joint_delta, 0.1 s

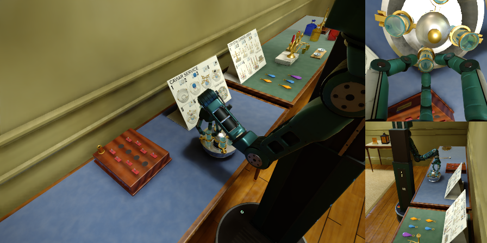R joints 88 18 104 -34 -97 -133, 33 -415 123, -1 0 -100, 84 55 0, 35, tips 0 -26 152, 22 13 152, -22 13 152. Torso joints 709. Base. Camera 565 30 788, -48 -58 -66, -74 67 -4

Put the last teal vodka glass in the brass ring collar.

R500529545493439457518t500488500i510506500m490506500 B500500500
